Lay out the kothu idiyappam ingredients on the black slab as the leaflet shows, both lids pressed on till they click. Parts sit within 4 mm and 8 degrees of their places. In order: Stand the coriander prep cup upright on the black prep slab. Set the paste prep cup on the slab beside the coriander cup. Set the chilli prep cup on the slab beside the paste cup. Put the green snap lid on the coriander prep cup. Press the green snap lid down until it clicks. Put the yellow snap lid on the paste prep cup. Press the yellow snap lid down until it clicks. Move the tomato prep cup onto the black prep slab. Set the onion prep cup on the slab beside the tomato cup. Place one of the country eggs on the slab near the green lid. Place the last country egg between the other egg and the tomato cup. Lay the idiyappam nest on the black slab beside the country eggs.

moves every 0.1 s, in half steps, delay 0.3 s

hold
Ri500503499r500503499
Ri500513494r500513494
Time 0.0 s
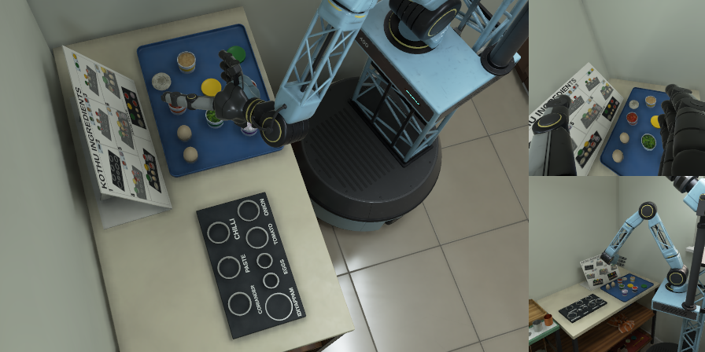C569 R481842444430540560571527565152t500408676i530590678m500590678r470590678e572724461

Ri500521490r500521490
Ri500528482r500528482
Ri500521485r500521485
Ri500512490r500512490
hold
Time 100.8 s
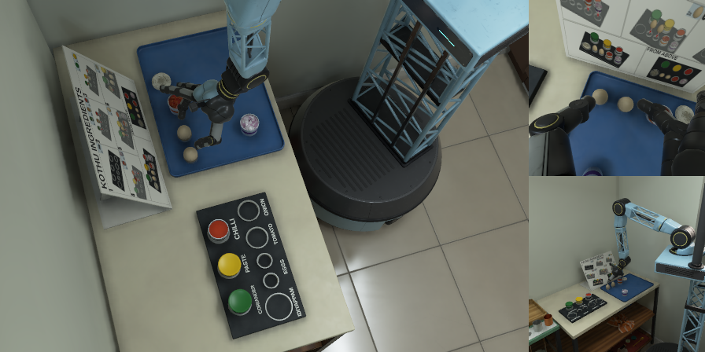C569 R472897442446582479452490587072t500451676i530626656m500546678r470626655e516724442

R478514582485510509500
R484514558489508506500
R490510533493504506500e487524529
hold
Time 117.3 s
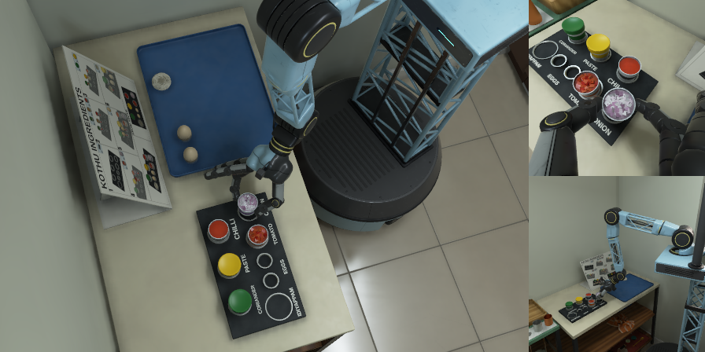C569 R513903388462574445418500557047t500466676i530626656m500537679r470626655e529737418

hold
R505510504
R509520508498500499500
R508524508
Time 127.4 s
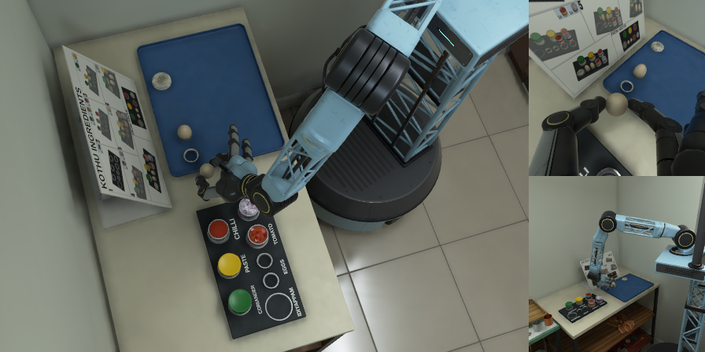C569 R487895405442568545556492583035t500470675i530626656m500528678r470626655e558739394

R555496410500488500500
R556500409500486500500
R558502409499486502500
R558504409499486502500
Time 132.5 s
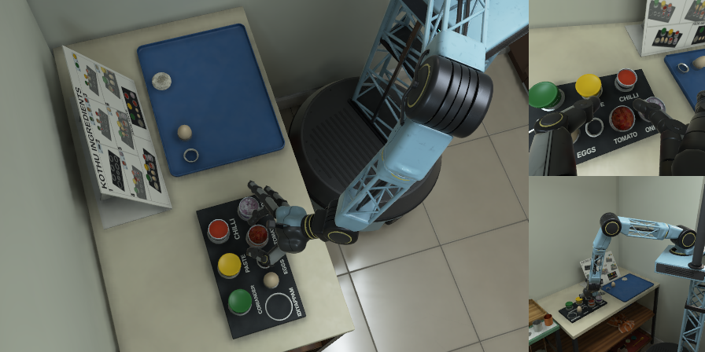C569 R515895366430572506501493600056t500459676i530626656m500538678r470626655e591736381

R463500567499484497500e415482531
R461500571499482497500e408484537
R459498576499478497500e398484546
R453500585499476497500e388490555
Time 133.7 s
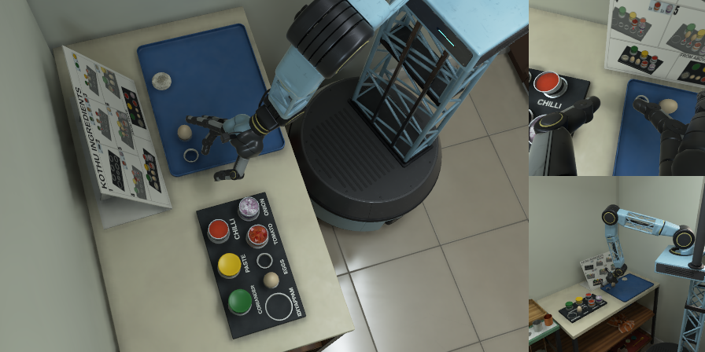C569 R486896420438574472452494588056t500459676i530626656m500539678r470626655e536733412

R447518599498474504500
R454520583498478506500
R467524558498486504500
R480520533499492502500
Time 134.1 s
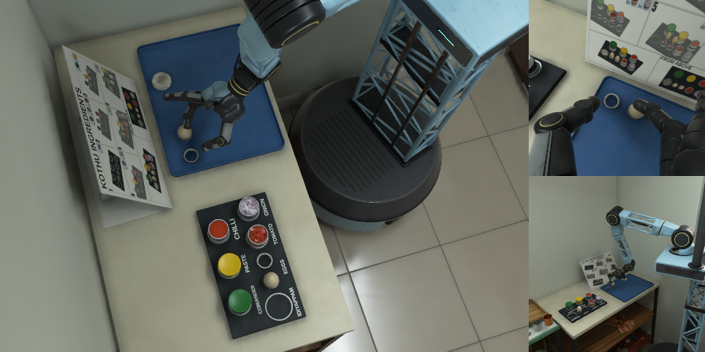C569 R476898438444572460438494578056t500459676i530626656m500539678r470626655e523738425

R495512513e492518508
Re502510494
hold
hold
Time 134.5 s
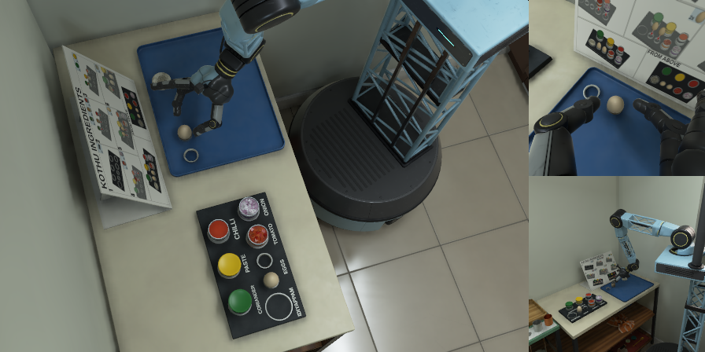C569 R470903449446571454430493572056t500459676i530626656m500539678r470626655e513746437

hold
R495514496
R491532492
R489548489
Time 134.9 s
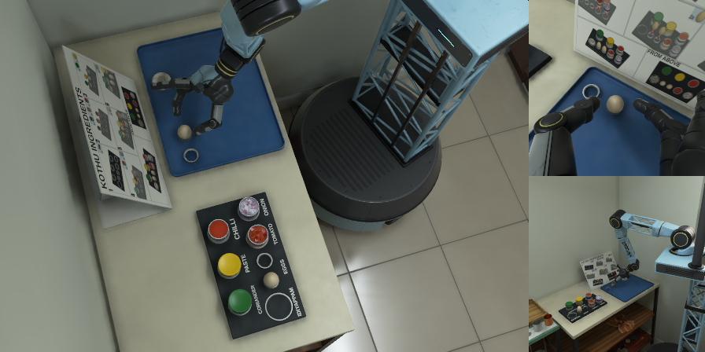C569 R470903449446571454431493572056t500459676i530626656m500539678r470626655e513747436

R491550490
R496540494502500501500e501540494
R498524499
R500512500
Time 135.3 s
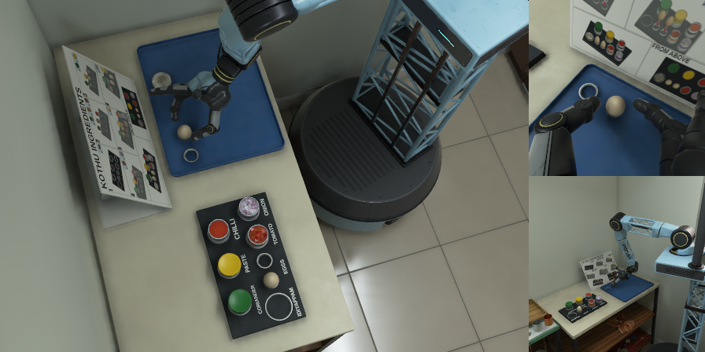C569 R468910447446571454431493572056t500459676i530626656m500539678r470626655e513752437

hold
hold
hold
Rt500507501m500495500
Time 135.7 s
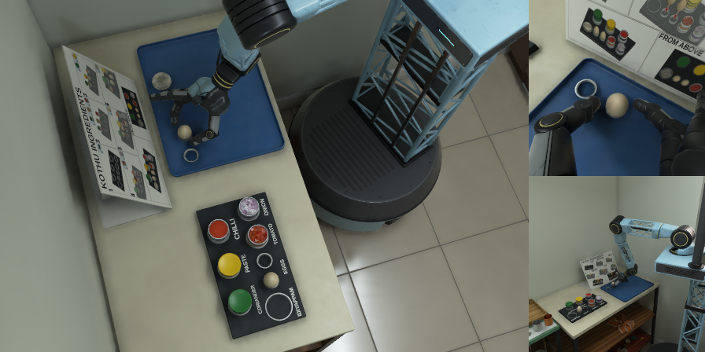C569 R468915447446571455431493572056t500459676i530626656m500539678r470626655e512758436

hold
Rt500507500m500495500
Rt500508500m500495500
Rm500495500
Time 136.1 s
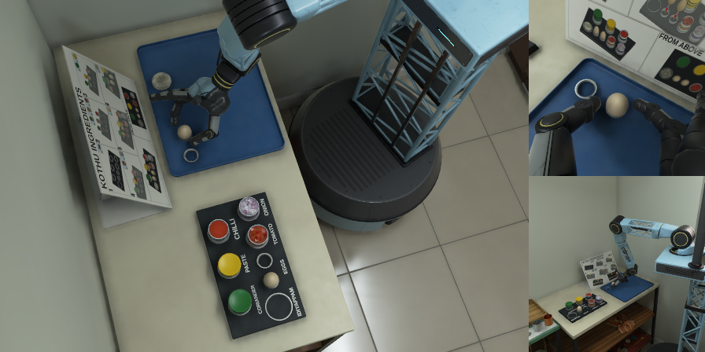C569 R468915447446571455431492572052t500462676i530626656m500537678r470626655e512758436

Rm500495500
Rm500495500
hold
Rt500502499m500494499
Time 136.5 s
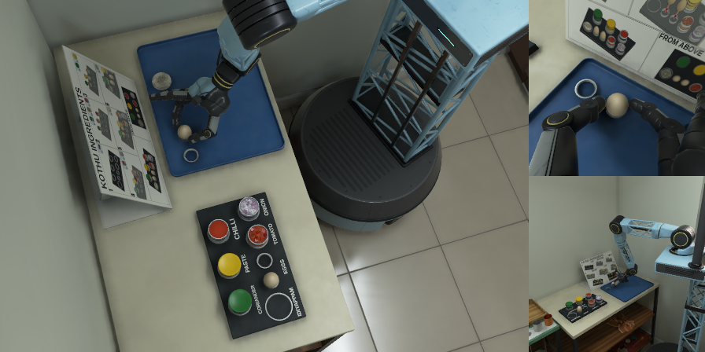C569 R468915447446571455431492572038t500470676i530626656m500531678r470626655e512758436

Rt500503499m500494499
Rt500504499m500493499
Rt500504499m500493498
R500498500t500505499
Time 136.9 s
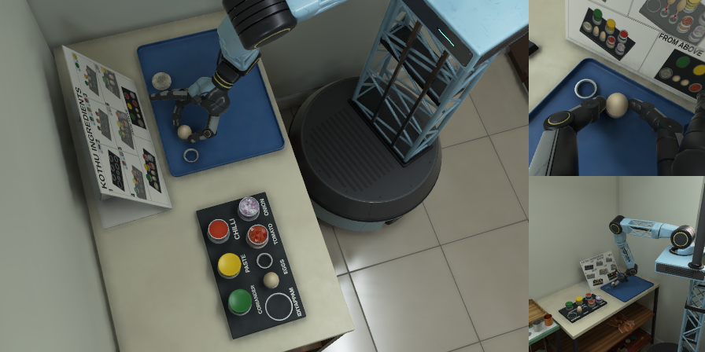C569 R468915447446571455431492572035t500470676i530626656m500528679r470626655e512758436

R500486500
R501472498
R502452494e507454494
R507442490e514446488
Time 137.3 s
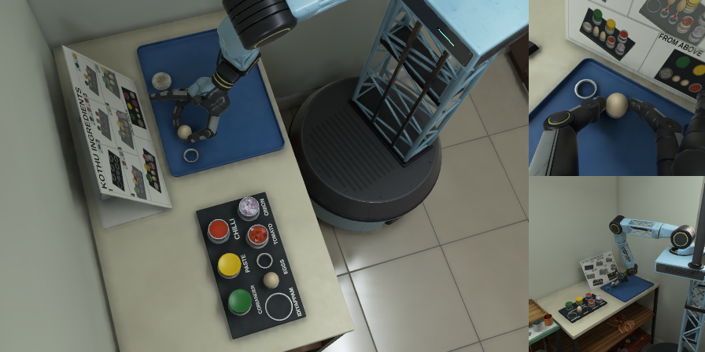C569 R468914447446571455431492572034t500471676i530626656m500528678r470626655e512758436

R507446488e513448490
R507464490e509462495
R502480494e506482496
hold
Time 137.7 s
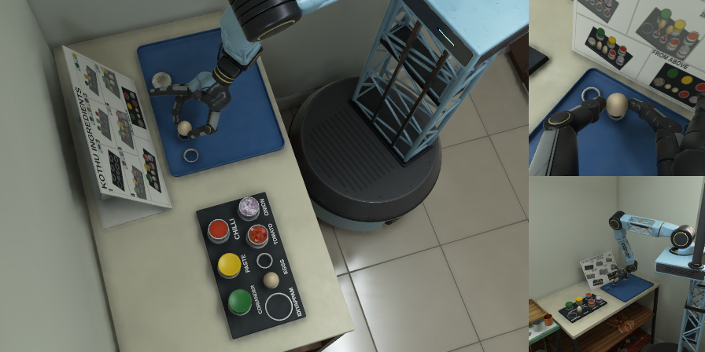C569 R469905445446571455431492572033t500471676i530626656m500528678r470626655e514749435

R501500498
hold
R501498498
R507494488500496500500
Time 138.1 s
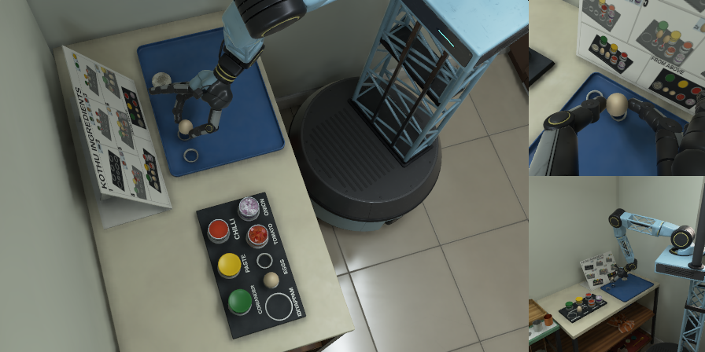C569 R470901444446571455431492572033t500471676i530626656m500528678r470626655e516744433

R518488473501490498500
R531482448503484499500
R541478428503478497500e535470458
R552478413503472497500e538468455
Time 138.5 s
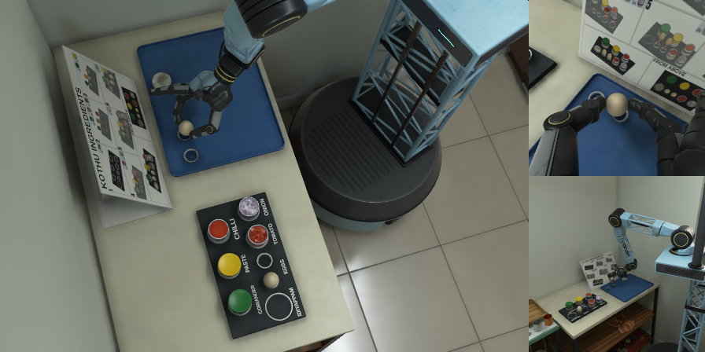C569 R470900442447571454429493570033t500471676i530626656m500528678r470626655e516744433

R556480409502470494500e539468458
R554482408502470496500e538470462
R554484408502468496500e540472463
R557486407500468496500e536476467
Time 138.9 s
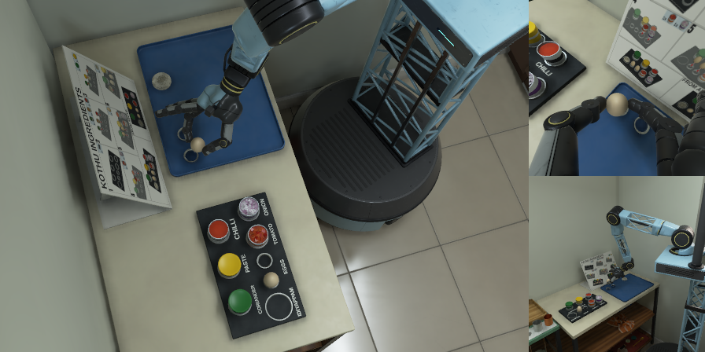C569 R480896427457573447418492557033t500471676i530626656m500528678r470626655e522738426

R555486406500468496500e534478471
R555488406497468497500e531482474
R557492407497468497500e531488474
R555494406497468497500e531494472
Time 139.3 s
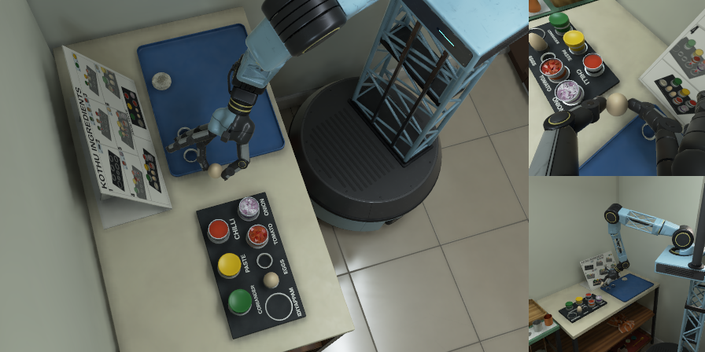C569 R492893407471574440407494537033t500471676i530626656m500528678r470626655e530732418

R556496404494468498500e529498473
R555502406494470498500e526506474
R555508406494470499500e524514473
R555514406494470499500e522524473
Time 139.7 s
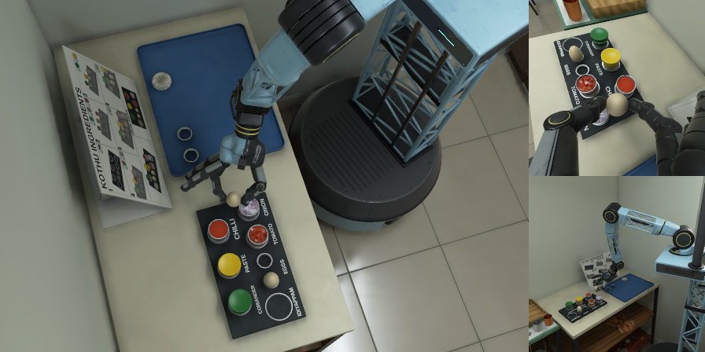C569 R504891387487574434401497515033t500471676i530626656m500528678r470626655e538730412

R553524410494472500500e521534472
R549540421494474500500e516550472
R540552437493480501500e510562476
R523550462496488500500e502558486
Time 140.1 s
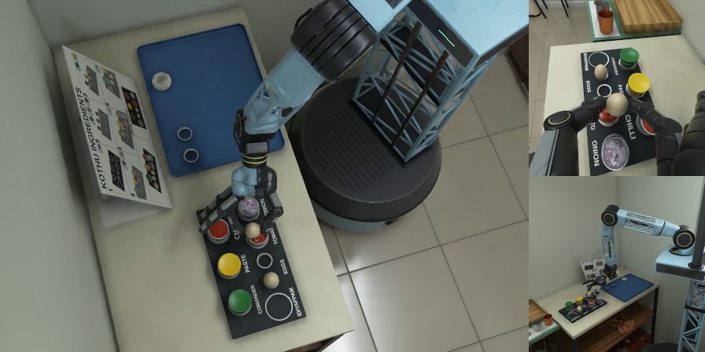C569 R516893367503571430400497493033t500471676i530626656m500528678r470626655e543732406

R511540483e499542493
R502520496498498499500e500526496
R502508501e501508498
hold
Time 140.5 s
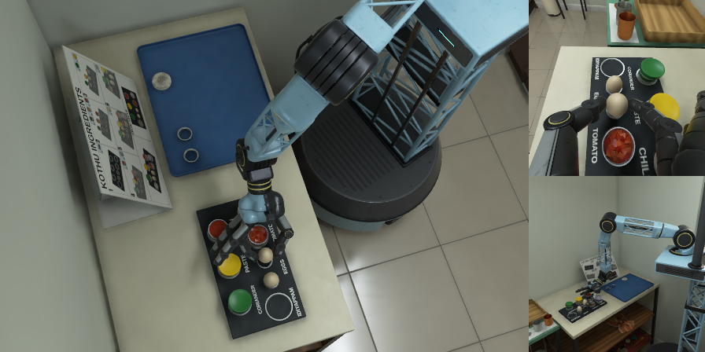C569 R524904355512568428402497480033t500471676i530626656m500528678r470626655e545745401

hold
hold
R498510499499500502500
R498520499
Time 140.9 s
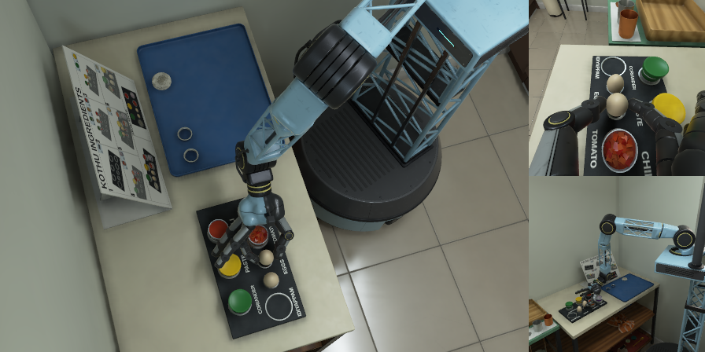C569 R524905355513568428402497480033t500471676i530626656m500528678r470626655e545747400

R499522502
R499520502
R499518502
R500516500
R500510500
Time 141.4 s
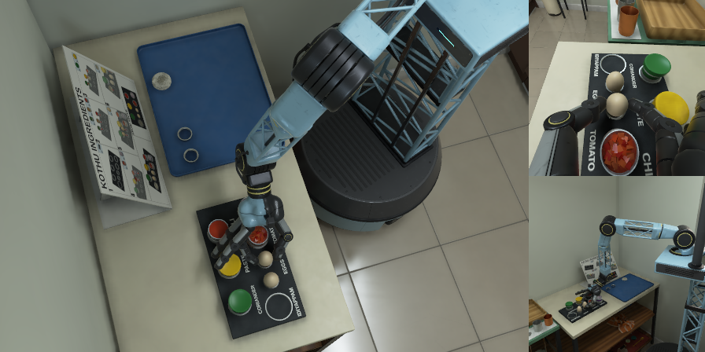C569 R524908354512568428402496480033t500471676i530626656m500528678r470626655e545750400

hold
hold
Rt500492500m500505500
Rm500504500
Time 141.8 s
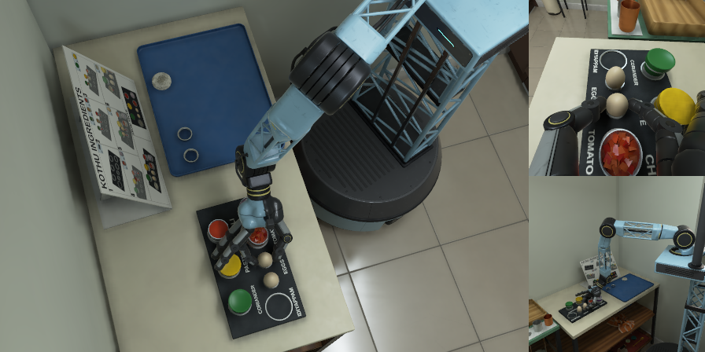C569 R524912354512568428402496480033t500471676i530626656m500528678r470626655e544753400

hold
Rt500492500m500505500
Rt500493500m500505500
Rt500495500m500505500
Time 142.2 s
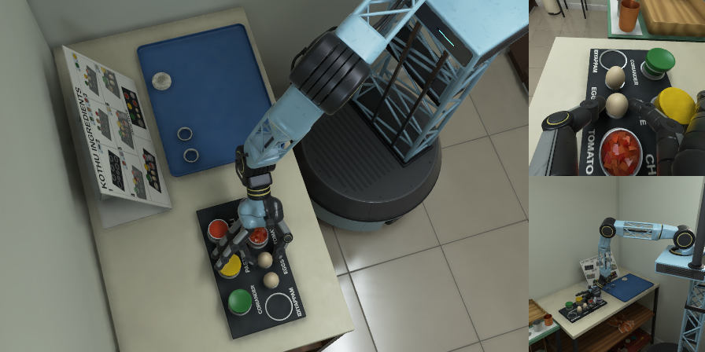C569 R524912354512568428402496480040t500467676i530626656m500530678r470626655e544753400

Rt500498500m500504500
hold
hold
hold
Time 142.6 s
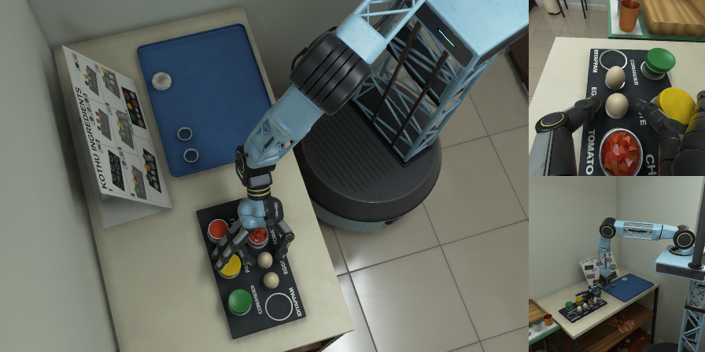C569 R524912354512568428402496480053t500460676i530626656m500536678r470626655e544753400

R500488500
R500474500
R500456500
R500448500e511448500
R500452500502500501500e514454497
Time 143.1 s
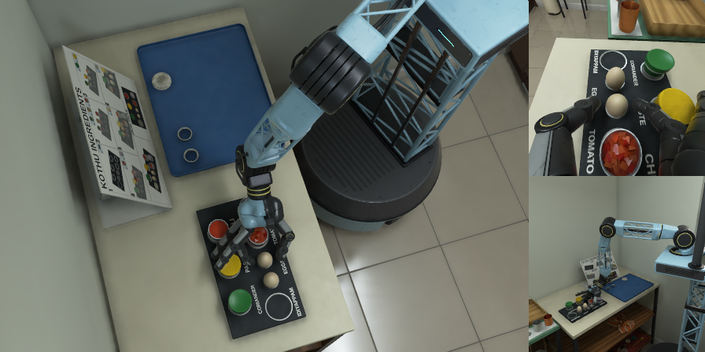C569 R524910354512568428402496480055t500459676i530626656m500538678r470626655e544752400

R500466500e509468499
R500484500500500500500e501484503
Re499496502
hold
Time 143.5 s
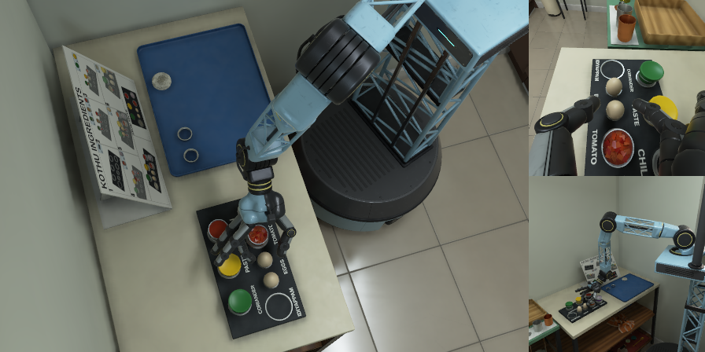C569 R524901355511569428402496480055t500459676i530626656m500538678r470626655e546743401

hold
Rm500501500
Rt500492503m500508502
Rt500476505i500500501m500524504r500499501
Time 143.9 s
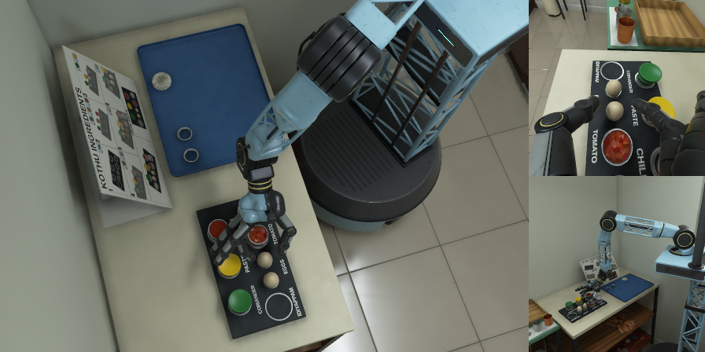C569 R524899354511568428402496480055t500459676i530626656m500538678r470626655e547741401

R500498500t500460503i500499501m500541502
Rt500456498m500542498
Rt500467495m500527496r500499501
Rt500483496i500502498m500516496
Rt500492497
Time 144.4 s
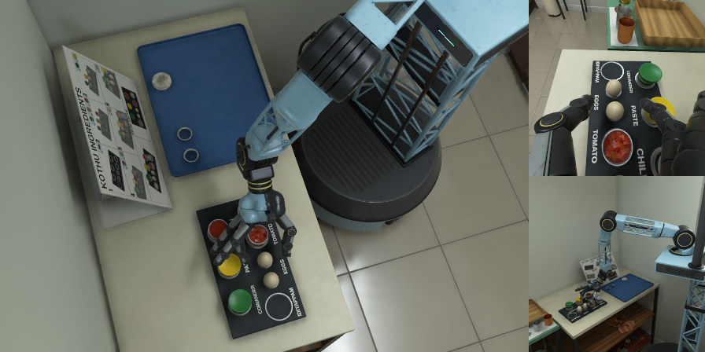C569 R524899354511568428402496480095t500441681i530627655m500559683r470626656e546741401

Rt500496499
R499498502t500498499i500502498m500498500
R493490510501498503500t500503499i500502498m500494500
R485480524503494508500t500508500m500491500
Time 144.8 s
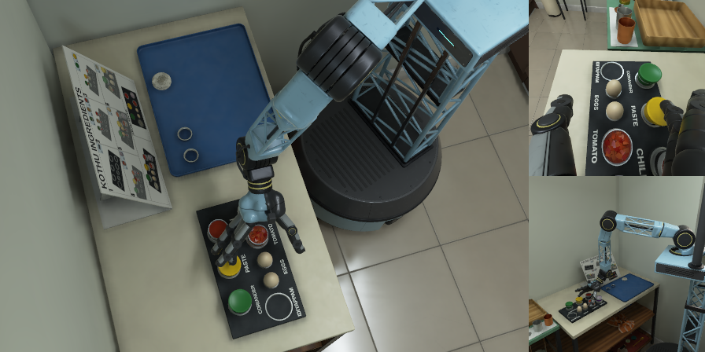C569 R524899354511568428402496480152t500411677i530622659m500589678r470625657e546741401

R470476550505486513500t500510499m500490499
R456478573509480519500t500510499m500490499e499478506
R447484588511474524500t500509500m500489500e497482507
R446490592513472525500t500508500m500489500e494486508
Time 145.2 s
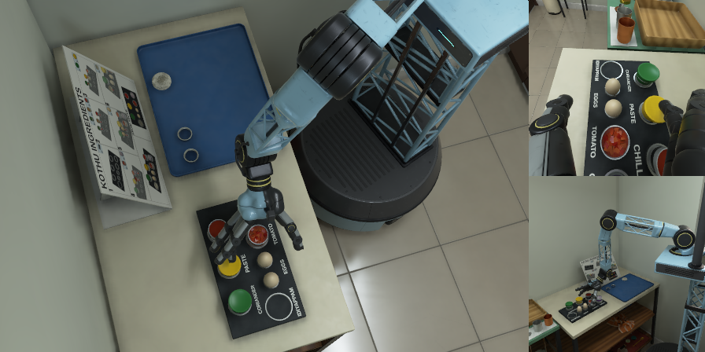C569 R522897357511569429403493478148t500412676i530622660m500584679r470625657e547738401

R443494593513472525500t500507500m500489500e489494511
R443498593512472523500t500506499m500489500e491502507
R445500594513472521500t500507499m500489500e489510506
R445502594515470521500t500508499m500488500
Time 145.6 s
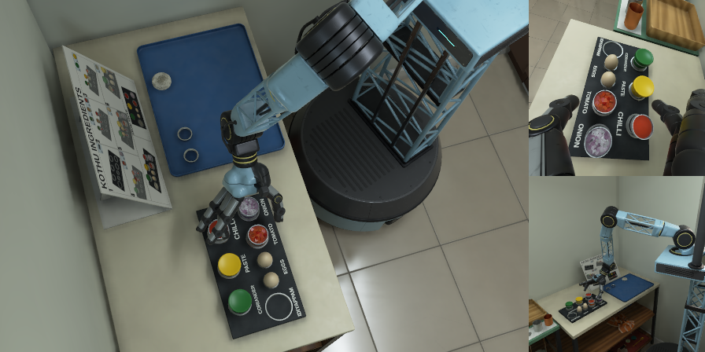C569 R511894376511577437411479459121t500424676i530622660m500569678r470625657e545734404

R443502593515470521500t500508500m500488500
R443504593515470521500t500509500m500488498
R444504591516470520500t500509500m500495500e487522505
R447506590516468518500t500510500m500495499e487524505
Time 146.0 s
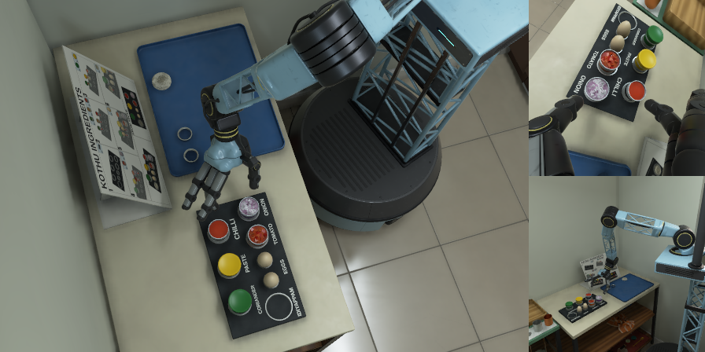C569 R500894394510583445425471441103t500431676i530622660m500558678r470625657e543735405

R447506590516468518500t500510500m500496497e483526508
R446506592515468517500t500510500m500496497e480528511
R444506591515468515500t500509498
R446508592516468513500t500502500m500496499
